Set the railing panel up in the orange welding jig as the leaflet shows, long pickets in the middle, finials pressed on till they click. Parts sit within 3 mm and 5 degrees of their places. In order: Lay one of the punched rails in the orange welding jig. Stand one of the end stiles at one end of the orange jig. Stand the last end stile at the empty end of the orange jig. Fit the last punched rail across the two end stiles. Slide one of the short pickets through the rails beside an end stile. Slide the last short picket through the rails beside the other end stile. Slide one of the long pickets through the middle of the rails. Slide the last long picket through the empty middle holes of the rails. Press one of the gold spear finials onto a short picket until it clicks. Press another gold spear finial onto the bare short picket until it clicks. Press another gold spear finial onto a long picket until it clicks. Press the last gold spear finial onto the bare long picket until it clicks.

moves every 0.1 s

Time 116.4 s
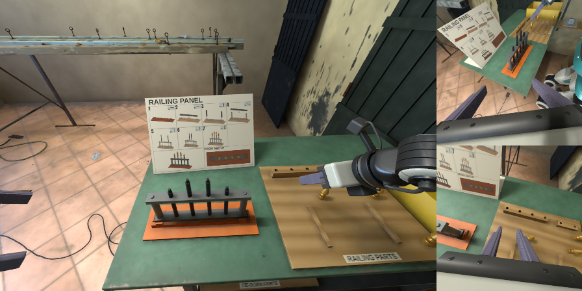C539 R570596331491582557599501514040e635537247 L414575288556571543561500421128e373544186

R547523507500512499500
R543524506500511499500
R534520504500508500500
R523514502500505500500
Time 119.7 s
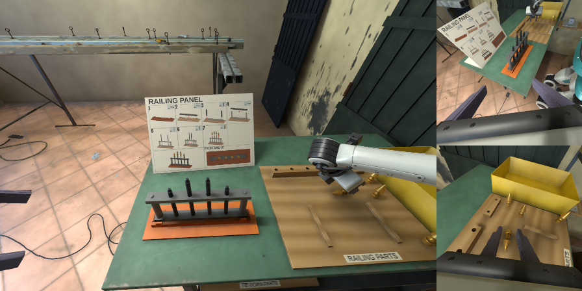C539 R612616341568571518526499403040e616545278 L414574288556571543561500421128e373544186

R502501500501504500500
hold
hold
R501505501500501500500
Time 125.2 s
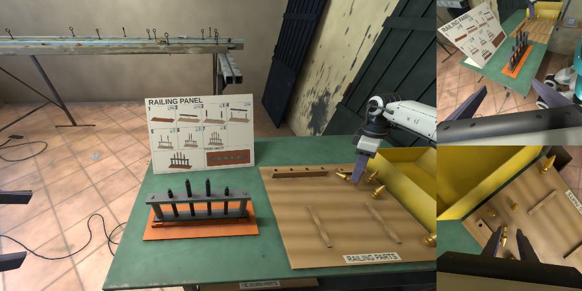C539 R626618352511599488428499430040e608541286 L414575288556571543561500421128e373544186

R507505505
hold
R500500501
R500500501501500500500
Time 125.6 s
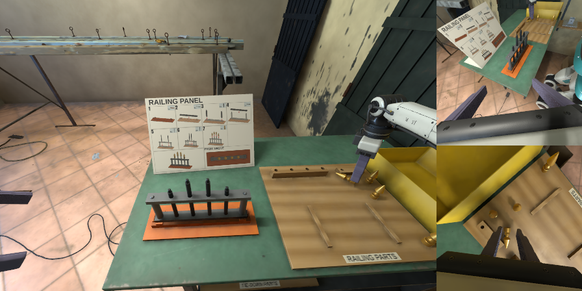C539 R628619352511599488427500431040e606542287 L414575288556571543561500421128e373544186

hold
hold
hold
hold
R501503501500497500495
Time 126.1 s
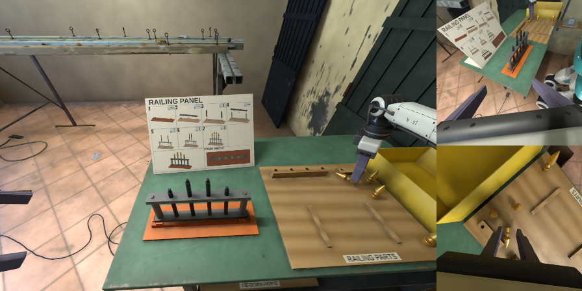C539 R628619353511599489428500431040e607542287 L414575288556571543561500421128e373544186

R501506501500494500500
R500508501500494500500
R500509501500496500500
R500510501500498500500
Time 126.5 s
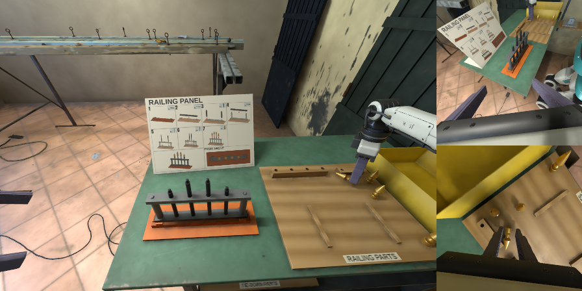C539 R628622353511599490433500426035e606543287 L414575288556571543561500421128e373544186

R500511501
R500510500
R500509500
R500506500
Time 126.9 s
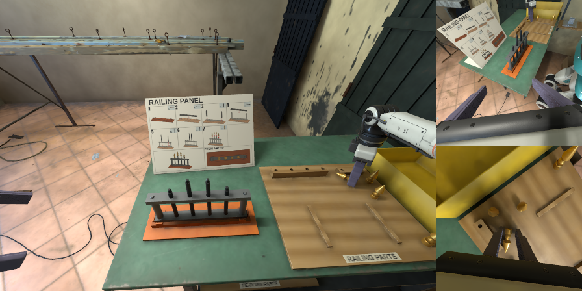C539 R628627353511599490433500425035e605546288 L414575288556571543561500421128e373544186

hold
hold
R501500500500500500465
hold
hold
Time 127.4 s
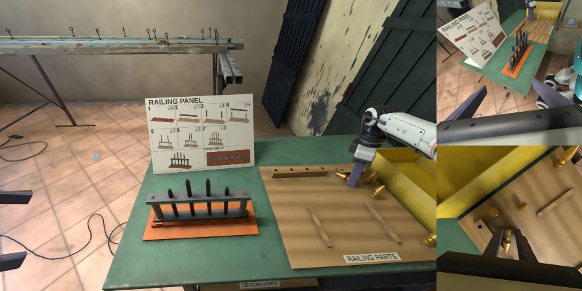C539 R628627353511599490433500425035e605546288 L414575288556571543561500421128e373544186

hold
hold
hold
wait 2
R500491500
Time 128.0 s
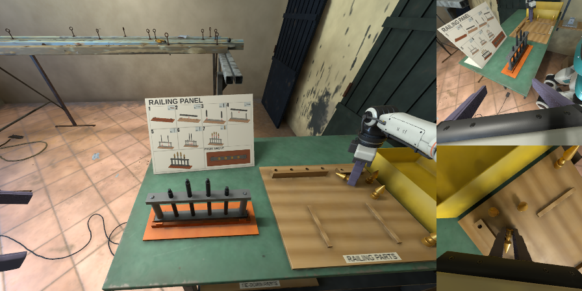C539 R628627353511599490433500425020e605546288 L414575288556571543561500421128e373544186

R499482500
R498474499
R495472498
R485474497503497504500
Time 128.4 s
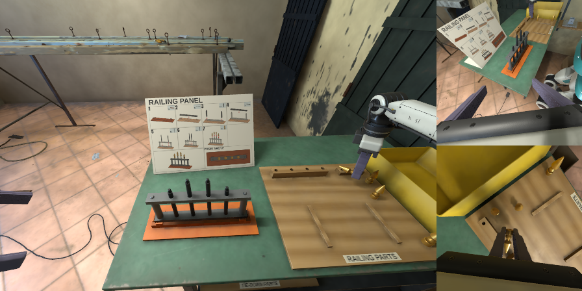C539 R626616353511599491434500425020e608541286 L414575288556571543561500421128e373544186

R475477495506495508500
R467478492508495511500
R461480491508494512500
R458481490508493513500
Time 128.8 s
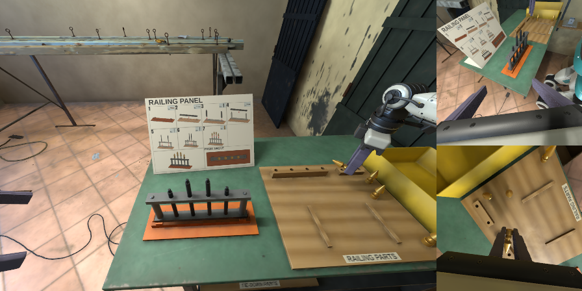C539 R611607350497600503441501419020e620536274 L414575288556571543561500421128e373544186

R456482490508493514500
R456483490508494514500
R456485490508493514500
R455485490508493514500
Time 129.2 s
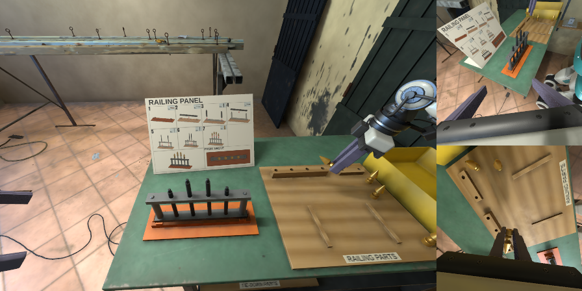C539 R593599345477596514449500414020e628537264 L414575288556571543561500421128e373544186

R455485489507493515500
R455486489507493515500
R455486489507493515500
R455486488506493515500
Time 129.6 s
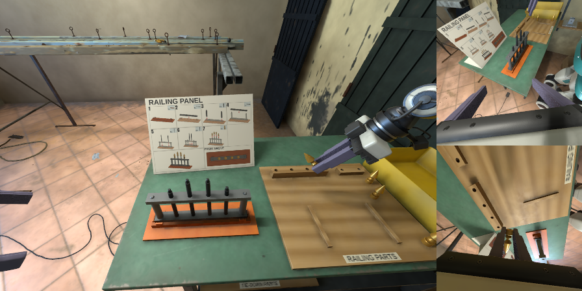C539 R573593340455587521458500409020e631539257 L414575288556571543561500421128e373544186

R455487488506492516500e505503490
R455488488506492516500e504501492
R455488487505493516500
R456488487505493516500
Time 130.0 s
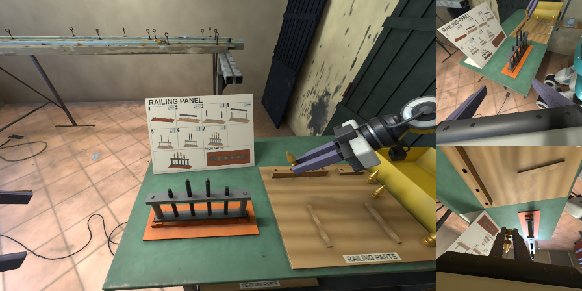C539 R553588335434572521469499405020e633540254 L414575288556571543561500421128e373544186

R456489487505493516500
R455489487504493516500
R455490486504493516500
R456490486504493516500
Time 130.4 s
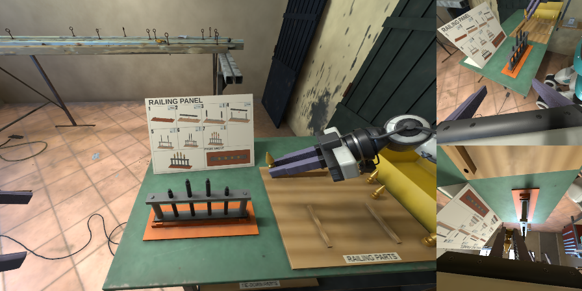C539 R534583329417554518479500402020e632544255 L414575288556571543561500421128e373544186

R456491485503493516500
R458492486502493516500
R460493487502493516500
R462494487502493515500
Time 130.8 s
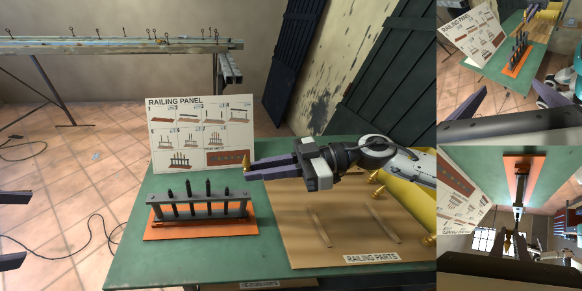C539 R516580323406532510490500401020e629551259 L414575288556571543561500421128e373544186

R464496488502494514500e488520513
R473501490501496511500
R483507494500497507500
R492512497
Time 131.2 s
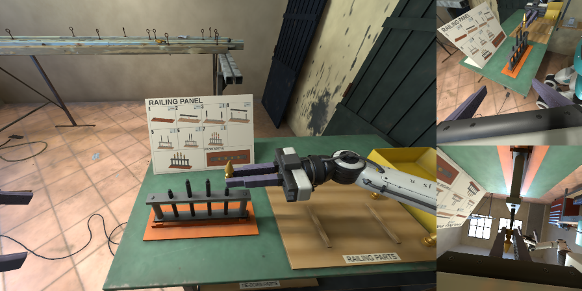C539 R505582319402518504496500400020e625559264 L414575288556571543561500421128e373544186

R496514498
R499510499
hold
hold
hold
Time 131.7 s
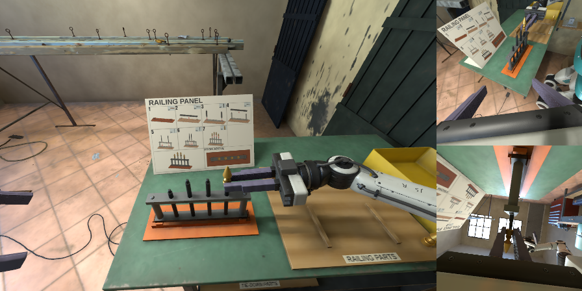C539 R505585319402519504496500400020e624562264 L414575288556571543561500421128e373544186

R500502500
R500505500
R500506500
R500506500
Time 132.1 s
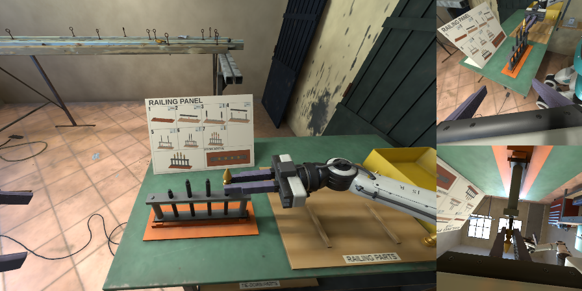C539 R505587319402519504496500400020e623563264 L414575288556571543561500421128e373544186

R500507500
R500507500
R501507500
R501507500
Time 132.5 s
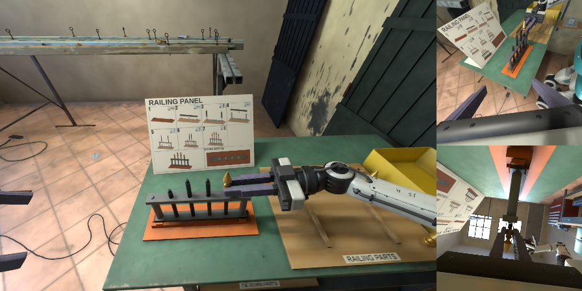C539 R505590319402519504496500400020e623564264 L414575288556571543561500421128e373544186

R500507500
R500508500500500500500
R501511500
R501513500
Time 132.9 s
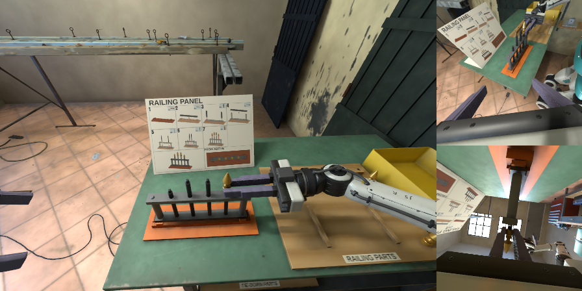C539 R505591319401516504496500400020e622566264 L414575288556571543561500421128e373544186

R501513500
hold
hold
hold
R501506500
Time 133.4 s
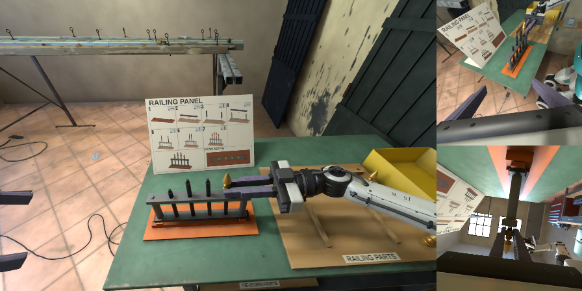C539 R505591319401516504496500400020e622566263 L414575288556571543561500421128e373544186

R501503500499500497516
R501502501500500498500
hold
hold
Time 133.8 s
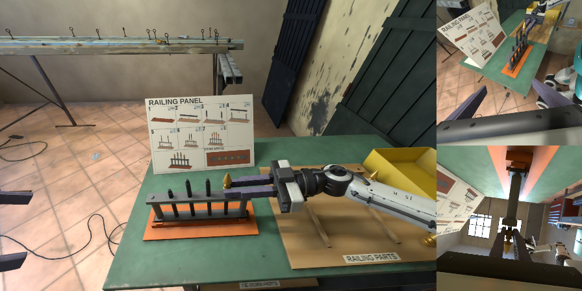C539 R505591319402517504496500400028e622566263 L414575288556571543561500421128e373544186

hold
R500500500
hold
hold
hold
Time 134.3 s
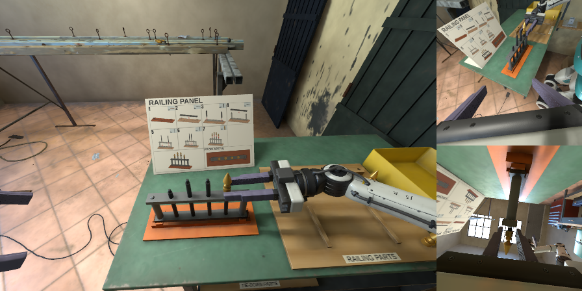C539 R505592319402518504496500400036e623565263 L414575288556571543561500421128e373544186

R505492500
R510482500
R516474499
R519470499
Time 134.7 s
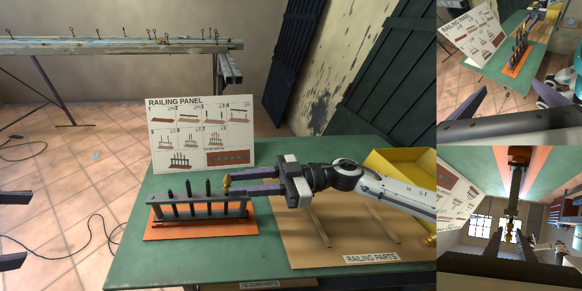C539 R509585319402518504496500400036e625562261 L414575288556571543561500421128e373544186

R523473500501499498500
R526480500504497495500
R531491501507495490500
R535501502509494487504e506481496
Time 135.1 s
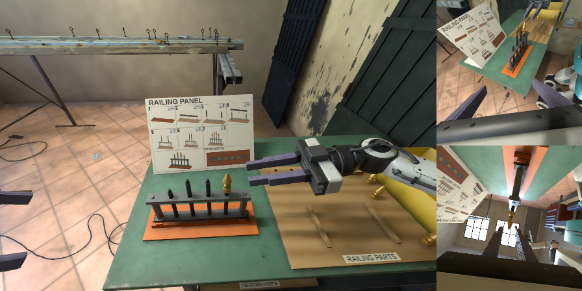C539 R521576319403526502500506400036e630554257 L414575288556571543561500421128e373544186

R536506503510493486500
R535507503510493486500
R534509502510493485500
R534510502510493485500
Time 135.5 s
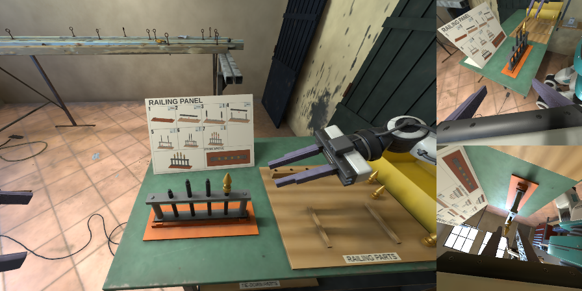C539 R536579320411546498513520403040e631548255 L414575288556571543561500421128e373544186

R534511503510493485500
R534511504510493486500
R534510504510493486500
R534510504510493485500
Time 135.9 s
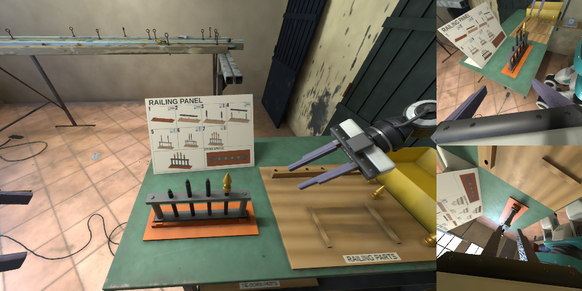C539 R551584321423564498528530409040e632545254 L414575288556571543561500421128e373544186

R534510504510493485500
R535510504510493485500
R535510504510493485500
R535510504510493485500
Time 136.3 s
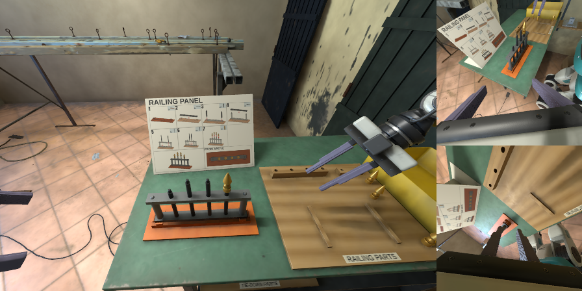C539 R566588323440580502545535418040e633543252 L414575288556571543561500421128e373544186

R535509505510493485500
R535509505510493485500
R535509505509493486500
R535508505510493486500
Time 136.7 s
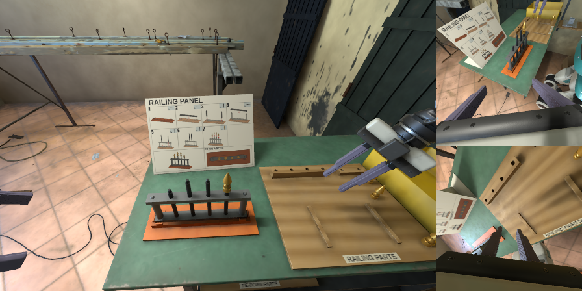C539 R582592325458590509561535429040e634542249 L414575288556571543561500421128e373544186

R535508505510493485500
R535508505510494485500
R535508506510494485500
R535507506510493486500
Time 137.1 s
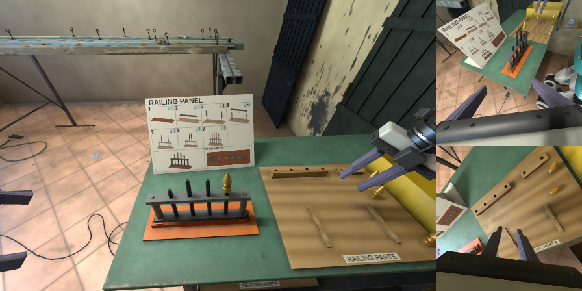C539 R597595328477595520575530441040e636541244 L414575288556571543561500421128e373544186

R535507505510493486500
R535508505510493485500
R534509506510493485500
R534509506511493486500
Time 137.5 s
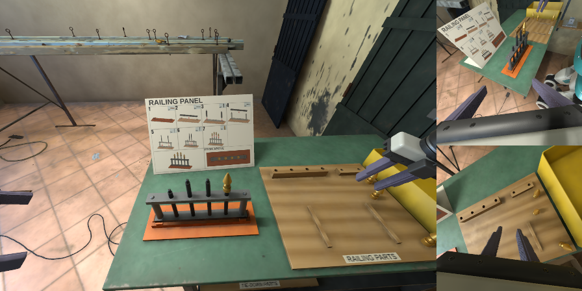C539 R612599330495594533586521454040e638540237 L414575288556571543561500421128e373544186

R536511506511493486500
R537513506510494485500
R537515506510494486500
R535515505509494487500
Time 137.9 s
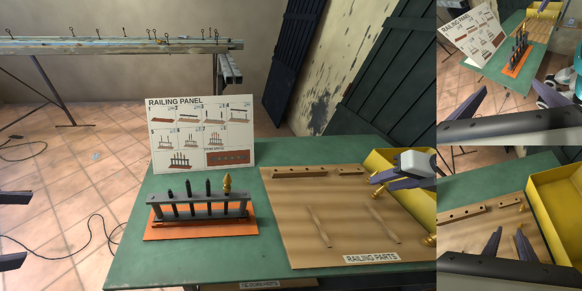C539 R628604333510588547593508465040e639538228 L414575288556571543561500421128e373544186

R527512504507495490500
R518509503505497493500
R510505501503499496500
hold
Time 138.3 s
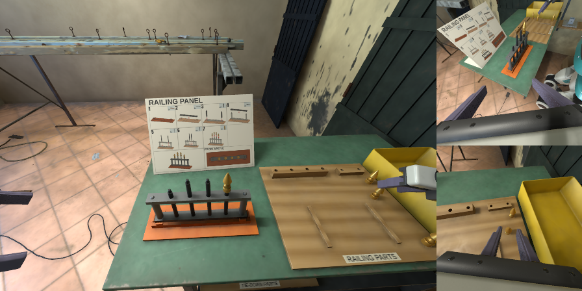C539 R637608334517582554596500471040e639537225 L414575288556571543561500421128e373544186

hold
hold
R500507503
R501514506
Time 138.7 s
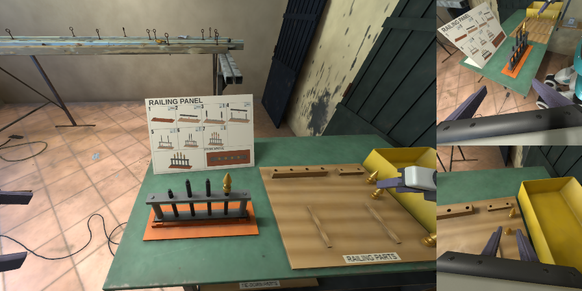C539 R637610335517582554596500470040e639538226 L414575288556571543561500421128e373544186

R501520507
R502522507
R502522508
R503521508
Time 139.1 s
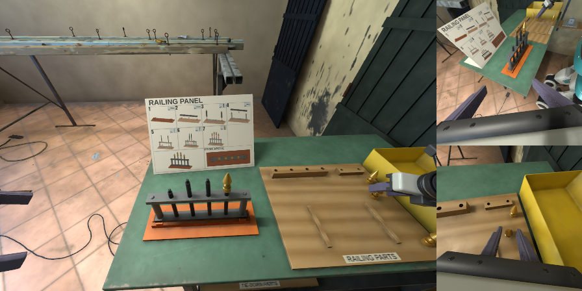C539 R638620338517582555596500470040e638541230 L414575288556571543561500421128e373544186

R502520506
R501516505
R501508503
R500503501
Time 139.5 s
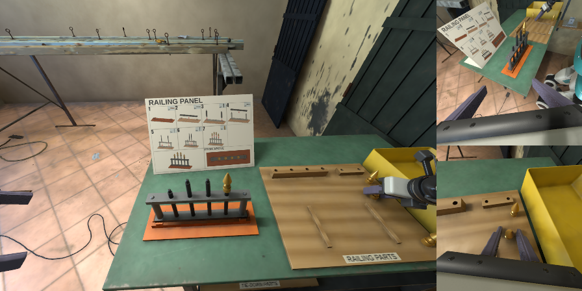C539 R638625340517582554595500470040e638543234 L414575288556571543561500421128e373544186

hold
R500500500500500500460
hold
hold
hold
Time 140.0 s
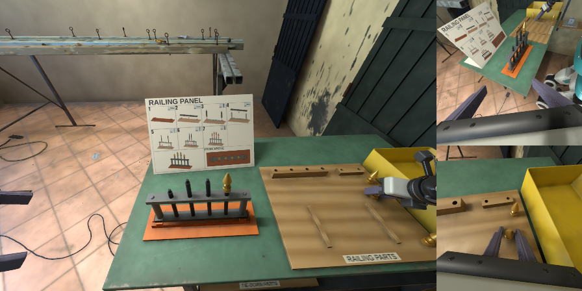C539 R638625340517582554595500470023e638543234 L414575288556571543561500421128e373544186

hold
hold
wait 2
R500491500
R499481500
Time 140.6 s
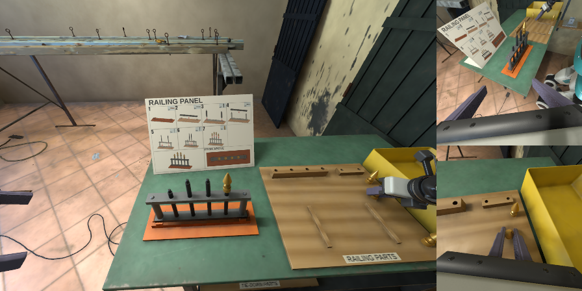C539 R638624340517582555595500470021e638543234 L414575288556571543561500421128e373544185

R495474499500499500500
R489471498500498500500
R479468498500496500500
R468468497500493500500
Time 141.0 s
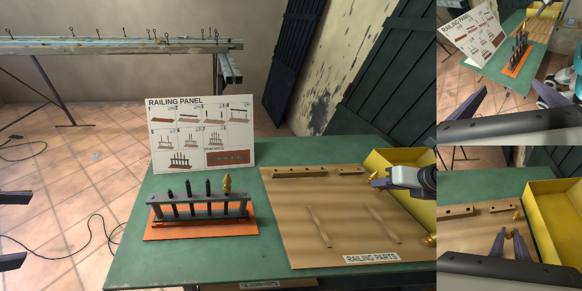C539 R633612339515582555596500474021e638540230 L414575288556571543561500421128e373544186

R460470497500490500500
R454474497500489501500
R450480497499489501500
R447485498499488500500
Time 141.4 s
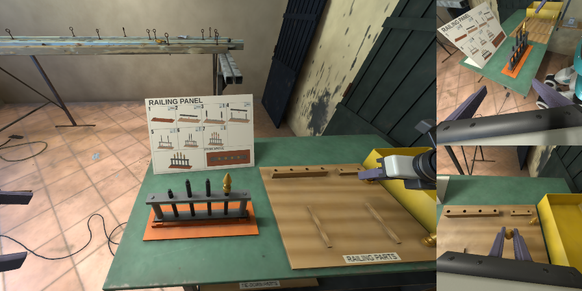C539 R614600338507582557599500488021e638539231 L414575288556571543561500421128e373544186

R447487499500488500500
R447488498500488500500
R447488498500488501500
R446487498500488501500e496504523
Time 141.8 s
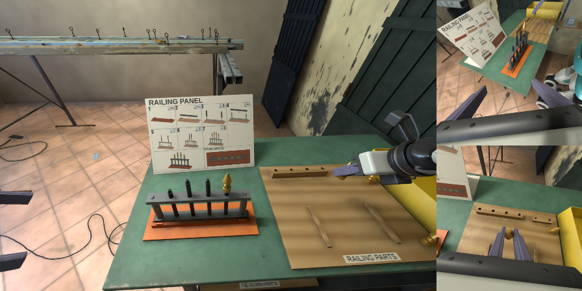C539 R591595337497582557600500507021e637542238 L414575288556571543561500421128e373544186

R446487497500488500500e493503528
R447488497500488500500
R447488498500488500500
R447487498500488501500
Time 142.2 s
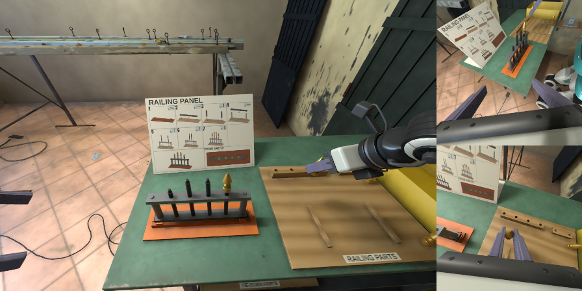C539 R567589336487582555597499524021e634544251 L414575288556571543561500421128e373544186

R447487497500488501500
R446488497500488500500
R446488497500488500500
R447487497500488501500e476497535
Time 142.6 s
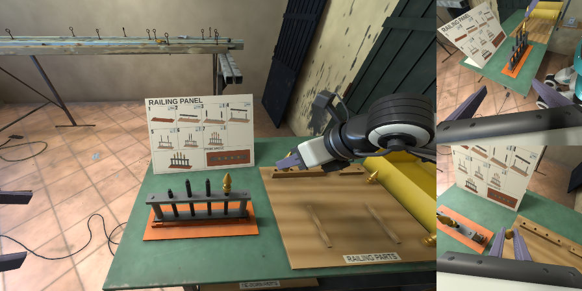C539 R544584335477582552591500541021e625545267 L414575288556571543561500421128e373544186

R448487497500488501500
R447488497500488500500
R447488497500488500500
R447487497500489501500
